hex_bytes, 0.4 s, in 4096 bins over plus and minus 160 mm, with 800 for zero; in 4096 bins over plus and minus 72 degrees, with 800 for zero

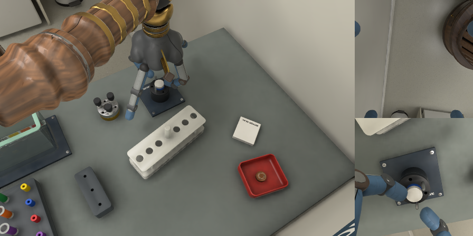R -37 610 477, 0 100 0, -87 0 49, 33, tips 0 -26 163, 141 0 162, 1 26 163, -142 0 161. L -165 578 964, 0 100 0, -6 0 -100, 195, tips 0 110 179, 110 0 179, 0 -110 179, -110 0 179. Base. Camera 688, 2 86 50, 100 -2 0

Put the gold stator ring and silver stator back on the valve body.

8077FD694800800800D518008008008198007EE8008008007F28007F2800800800800800800000800800800800800800800800800800800800800800800
